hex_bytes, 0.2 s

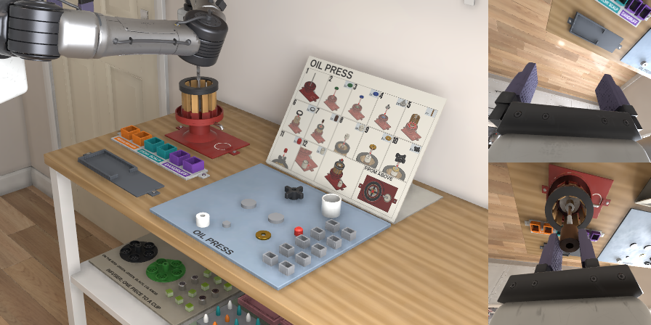R -121 571 1891, 0 100 0, 90 0 -43, 28. L -421 449 1751, 0 100 0, 83 0 -56, 94. Base. Camera 837, 0 44 90, 100 -1 0

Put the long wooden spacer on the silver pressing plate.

7FB7FE82F800800800FD1800800800800800800000800800800
